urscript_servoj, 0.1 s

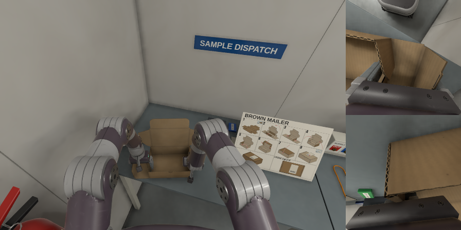R joints -17 62 20 92 17 -28 -4, 529 -73 26, 55 3 -84, -6 100 -1, 13. L joints 2 56 32 70 10 22 -8, 485 190 17, 0 -6 -100, -6 100 -6, 93. Torso joints 773. Base. Camera 22 4 873, 72 3 -69, 4 -100 0
servoj([-0.3047, 1.0835, 0.3445, 1.6123, 0.2965, -0.4806, -0.0637]) # right
rq_move(219) # right
servoj([0.0363, 0.9694, 0.5624, 1.2264, 0.1709, 0.3877, -0.1323]) # left
rq_move(2) # left
set_torso([0.773])
set_base([0.000, 0.000, 0.0000])

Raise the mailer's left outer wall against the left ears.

servoj([-0.3097, 1.1179, 0.3587, 1.5899, 0.2863, -0.5373, -0.0477]) # right
rq_move(232) # right
servoj([0.0092, 0.9746, 0.5575, 1.2228, 0.1705, 0.3891, -0.1050]) # left
rq_move(3) # left
set_torso([0.772])
set_base([0.000, 0.000, 0.0008])
